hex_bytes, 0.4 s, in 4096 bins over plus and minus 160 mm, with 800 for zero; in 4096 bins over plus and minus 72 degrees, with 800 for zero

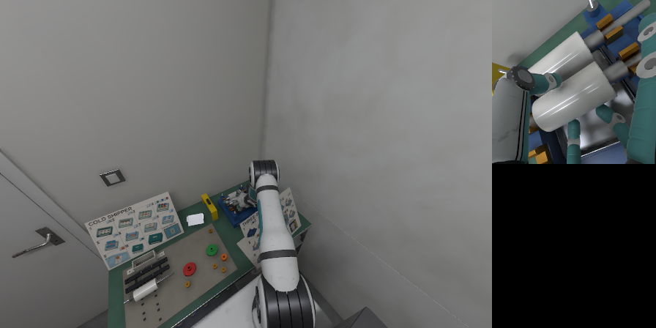R -48 922 789, -40 71 59, 39 71 -59, 61, tips 0 -38 147, 103 -33 137, 23 31 146, -23 31 146, -104 -34 137. Base. Camera 1033, 0 60 80, 100 0 0

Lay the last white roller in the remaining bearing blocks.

6EE79263880B7BA6E099880080080083A7ED7CD8008008008008008007BA7EA7C2800800800
